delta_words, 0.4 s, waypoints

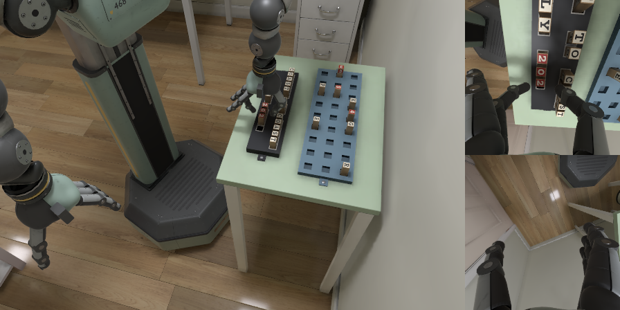R -326 571 264, 0 100 0, 60 0 80, 126, tips 0 -75 145, 23 74 147, 0 74 147, -23 74 147. L 37 741 696, -2 100 0, 96 2 -27, 41, tips 0 30 145, 23 -96 135, 0 -29 146, -23 -95 136. Base. Camera 803, -6 81 59, 100 7 0

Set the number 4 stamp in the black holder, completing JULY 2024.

R right 0 tipaway 0 L right 67 up 15 tipaway 0 open 2t500501500i500494495m500499500r500496496 B500500500
